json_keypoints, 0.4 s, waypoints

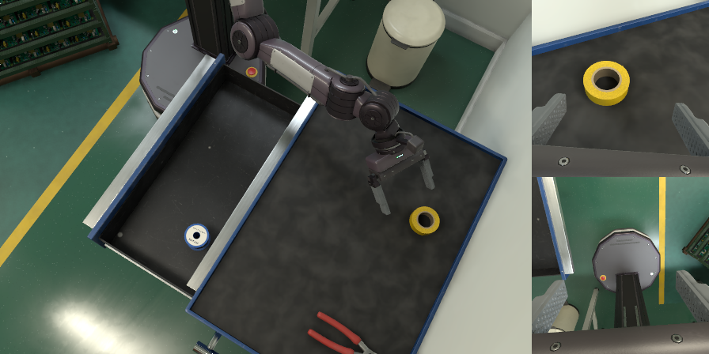R 376 16 1241, 0 0 -100, 0 -100 0, 110. L 386 878 1017, 39 68 -62, 87 -49 1, 108. Camera 828 766 2081, -28 -16 -95, -51 86 1
{"right": {"points": [375.8, 16.2, 1360.9, 375.7, 81.0, 1240.8, 375.7, -49.0, 1241.0]}, "left": {"points": [339.0, 796.4, 1091.1, 441.4, 847.1, 1017.4, 330.3, 909.8, 1016.7]}}

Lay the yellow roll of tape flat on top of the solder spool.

{"right": {"points": [376.0, 15.6, 1360.9, 375.7, 80.3, 1240.8, 375.7, -49.7, 1241.1]}, "left": {"points": [331.7, 813.9, 1091.0, 432.9, 867.0, 1017.6, 320.6, 927.4, 1017.1]}}
